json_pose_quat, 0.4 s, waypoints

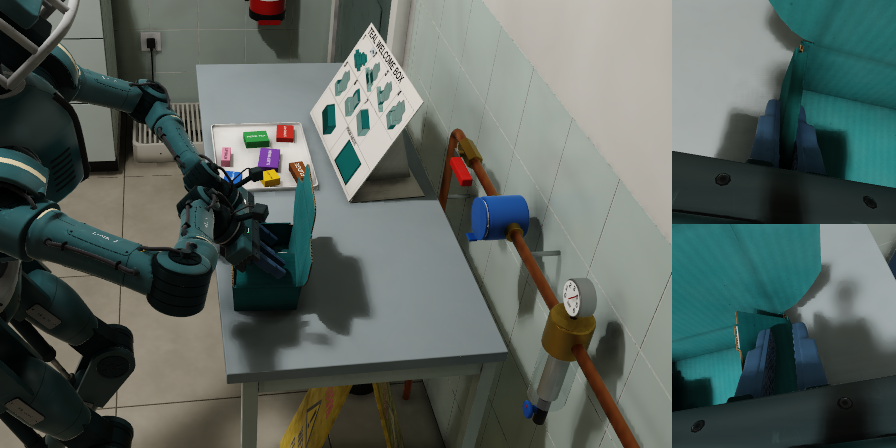R 505 -95 892, 71 -3 -70, -7 -100 -3, 17. L 515 106 809, 69 -4 -72, -5 -100 0, 8. Base. Camera 331 -1325 1948, 18 78 -60, 98 -17 7
{"right": {"position": [0.505, -0.095, 0.892], "rotation": [0.001, 0.922, -0.040, 0.386], "gripper": 0.017}, "left": {"position": [0.515, 0.106, 0.809], "rotation": [0.010, 0.927, -0.025, 0.375], "gripper": 0.008}, "base": [0.000, 0.000, 0.000]}

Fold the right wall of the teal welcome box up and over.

{"right": {"position": [0.507, -0.087, 0.869], "rotation": [0.017, 0.922, -0.034, 0.386], "gripper": 0.060}, "left": {"position": [0.514, 0.106, 0.799], "rotation": [0.014, 0.925, -0.029, 0.378], "gripper": 0.000}}
